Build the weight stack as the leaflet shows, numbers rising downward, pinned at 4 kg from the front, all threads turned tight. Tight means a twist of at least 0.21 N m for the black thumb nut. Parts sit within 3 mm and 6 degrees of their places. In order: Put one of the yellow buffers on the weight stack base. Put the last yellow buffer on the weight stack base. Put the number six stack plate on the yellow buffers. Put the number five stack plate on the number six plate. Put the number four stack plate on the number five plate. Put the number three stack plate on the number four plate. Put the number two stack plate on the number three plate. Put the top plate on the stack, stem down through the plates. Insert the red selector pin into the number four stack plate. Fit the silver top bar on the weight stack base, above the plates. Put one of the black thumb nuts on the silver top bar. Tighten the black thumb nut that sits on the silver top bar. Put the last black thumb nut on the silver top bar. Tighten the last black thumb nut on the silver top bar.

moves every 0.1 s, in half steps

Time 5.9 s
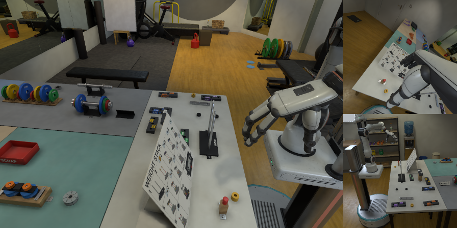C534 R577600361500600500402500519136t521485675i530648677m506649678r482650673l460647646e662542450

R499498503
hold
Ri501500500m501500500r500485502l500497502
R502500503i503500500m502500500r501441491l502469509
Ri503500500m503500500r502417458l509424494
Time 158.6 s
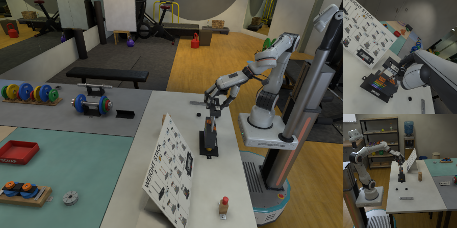C534 R565639475488599503401488505043t530565673i534630680m505629679r486553583l470554577e670580558

R502496503
R501502502
R501502502
R502502503
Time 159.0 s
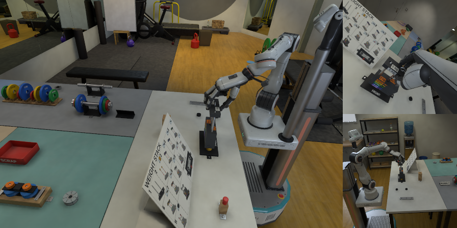C534 R565641474488599503401488505043t530565673i534630680m505629679r486553583l470554577e670580558

R502498503
hold
hold
R501502502
R501516502
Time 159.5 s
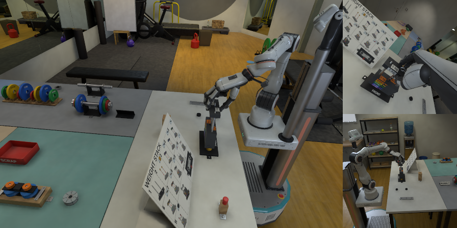C534 R564642475488599503401488505043t530565673i534630680m505629679r486553583l470554577e670580558

R503534501504500502500
R503546501506500503500
R503554501505500501500
R501558502
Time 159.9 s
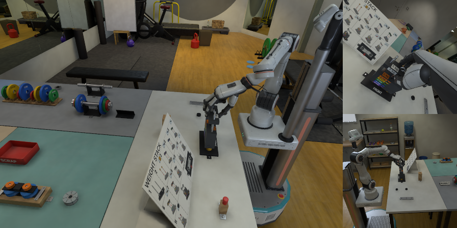C534 R565653474488599506401487504043t530566673i534631679m505629679r486553583l470554577e668580556

R501554502501500502500
R502548503
R502532503r499501500
R502518503
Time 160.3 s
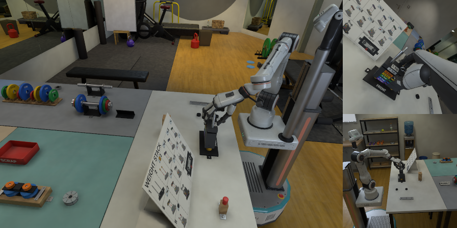C534 R565665474488599507401487504043t530566673i534631680m505629679r486553583l470554577e667579554

R501504502r499502500
hold
hold
Rt499498501i500504500m500510500
Rt497479505i500503500m500517499r499500499
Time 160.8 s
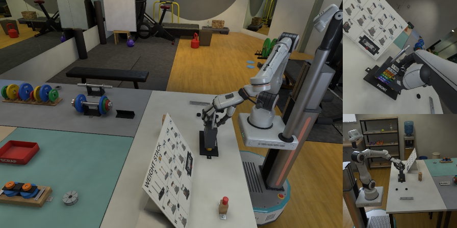C534 R565666474488599507401487505045t530565673i534632680m505631679r486554583l470554577e666579553

R502494503t496470507m500517499
Rt497476505i500503500m500507499r500499499
R502508503501500497500t500501500i500503500m500496501r501499500
Rt502514497i500503500m500493501
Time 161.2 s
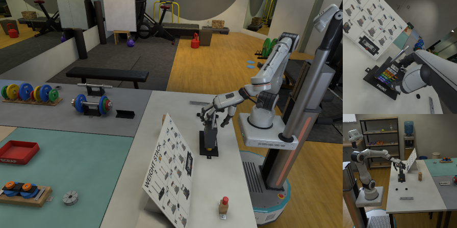C534 R565666475488599507401487504080t526540679i534637679m505644678r486553583l470554577e666579553

Rt502515497i500502500m500494501
Ri500501500m500497500
Rt501504499r499501500
hold
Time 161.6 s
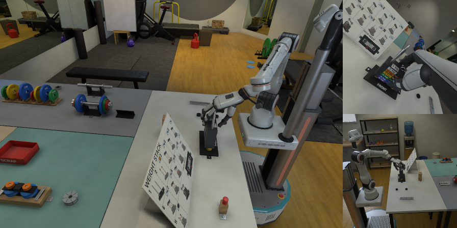C534 R565666475488599507401488504062t528555676i534638679m505638679r486554583l470554577e666579553

Rr498501500
hold
Rr499501500
Rr500501500
R498500501r501500500
Rr502500499
hold
